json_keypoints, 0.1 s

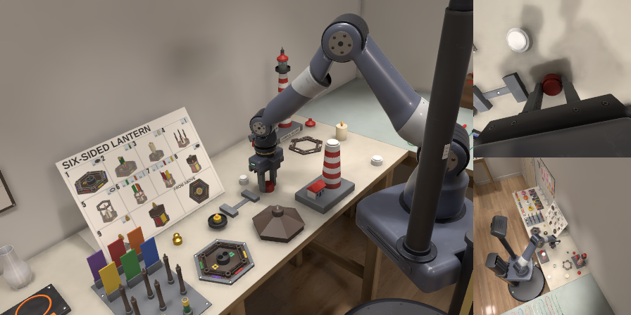R 393 338 16, -1 0 -100, 41 -91 0, 39. Base. Camera -595 733 772, 82 -25 -52, -34 -94 -8
{"arm": {"points": [393.9, 337.8, 136.5, 381.1, 364.6, 16.6, 405.0, 310.7, 16.4]}, "base": [0.0, 0.0, 0.000]}

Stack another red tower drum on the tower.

{"arm": {"points": [393.3, 337.9, 145.7, 382.5, 360.4, 25.8, 402.5, 315.4, 25.6]}, "base": [0.0, -0.1, 0.000]}
